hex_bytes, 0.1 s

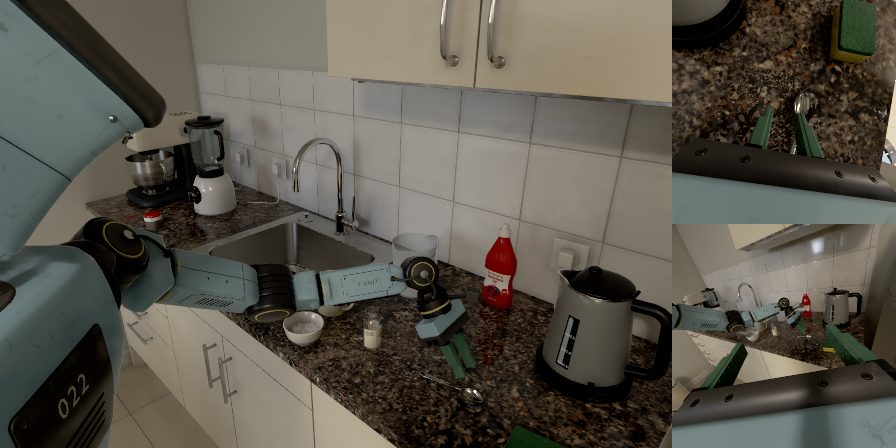R 25 357 279, 26 7 96, 97 -4 -26, 110. L 242 633 760, 42 83 -36, -66 1 -75, 30. Camera 679, -1 39 92, 100 3 0

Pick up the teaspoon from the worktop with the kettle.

8008017FF7FF80080000078A85F7D5800800801BA1
